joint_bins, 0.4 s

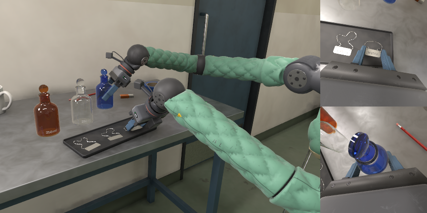R joints -9 83 20 108 63 -66 -145, 720 -727 52, 65 -19 -74, -28 -96 0, 69. L joints 69 -9 -62 78 70 -69 167, 734 -469 22, 3 -71 -71, -100 -4 0, 44. Torso joints 469. Camera 1156 163 376, -59 -72 -35, -78 62 5

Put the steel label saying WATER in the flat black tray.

128 128 128 128 128 128 128 147 128 128 128 128 128 128 128 140 128
